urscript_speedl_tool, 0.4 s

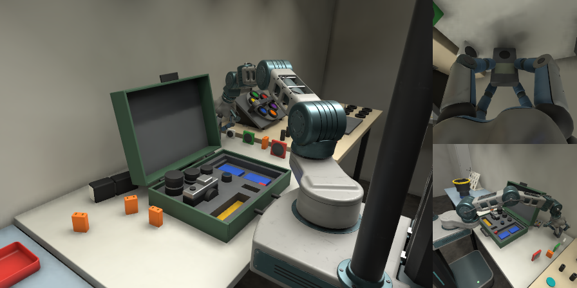R 16 483 1415, -29 87 41, -93 -35 10, 58, tips 0 -38 157, 39 0 157, 0 39 158, -38 0 157. Base. Camera 563, 1 38 93, 100 -4 0

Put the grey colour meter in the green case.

speedl(in_tool([0.000, 0.000, 0.000, 0.00, 0.00, 0.00]), a=5)
rq_move(183)
set_thumb([0.000, 0.016, 0.000])
set_index([-0.017, 0.000, 0.000])
set_middle([0.000, -0.020, 0.000])
set_ring([0.016, 0.000, -0.001])
set_base([0.000, 0.000, 0.000])
